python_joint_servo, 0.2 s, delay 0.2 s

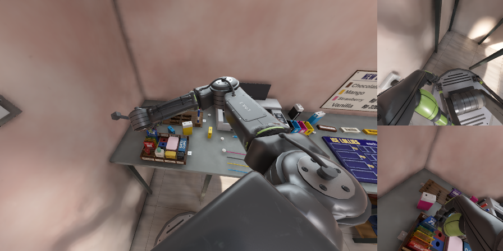R joints 84 27 -99 101 44 -92 121, 534 -108 931, 12 8 -99, 77 -64 4, 0, tips 15 41 124, 24 53 125, 6 53 126, -10 42 56, -22 42 51. L joints -44 12 5 107 42 -56 7, 110 187 631, -40 -54 -74, -85 -8 52, 96, tips 15 12 123, 21 -106 124, 4 -106 125, -13 -107 122, -28 -104 102. Torso joints 448. Base. Head -33 48. Camera 87 -42 1416, 56 -36 -74, -54 -84 0
right.servo_j([1.473, 0.463, -1.733, 1.768, 0.774, -1.598, 2.113])
right.gripper.move(0.000)
right.move_thumb(0.015, 0.041, 0.124)
right.move_index(0.024, 0.053, 0.125)
right.move_middle(0.006, 0.053, 0.126)
right.move_ring(-0.010, 0.042, 0.056)
right.move_little(-0.022, 0.042, 0.051)
left.servo_j([-0.768, 0.212, 0.084, 1.872, 0.725, -0.973, 0.125])
left.gripper.move(0.096)
left.move_thumb(0.015, 0.012, 0.123)
left.move_index(0.021, -0.106, 0.124)
left.move_middle(0.004, -0.106, 0.125)
left.move_ring(-0.013, -0.107, 0.122)
left.move_little(-0.028, -0.104, 0.102)
torso.move(0.448)
base.move(0.000, 0.000, 0.000)
head.move(-0.572, 0.834)

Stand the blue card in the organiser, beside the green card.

right.servo_j([1.451, 0.462, -1.743, 1.760, 0.751, -1.583, 2.119])
right.move_thumb(0.016, 0.053, 0.120)
right.move_index(0.023, 0.048, 0.123)
right.move_middle(0.005, 0.047, 0.123)
